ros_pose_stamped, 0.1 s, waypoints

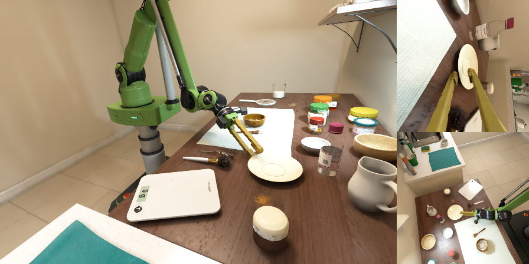R 347 761 31, 49 72 -50, 27 42 87, 26. Camera 900 858 357, -81 -43 -40, -43 90 -10
pose: {position: {x: 0.3469, y: 0.7610, z: 0.0313}, orientation: {x: 0.250, y: 0.828, z: 0.479, w: 0.149}}
gripper: {position: 0.0257}

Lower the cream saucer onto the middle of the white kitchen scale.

pose: {position: {x: 0.3526, y: 0.7683, z: 0.0297}, orientation: {x: 0.249, y: 0.828, z: 0.481, w: 0.145}}
gripper: {position: 0.0262}
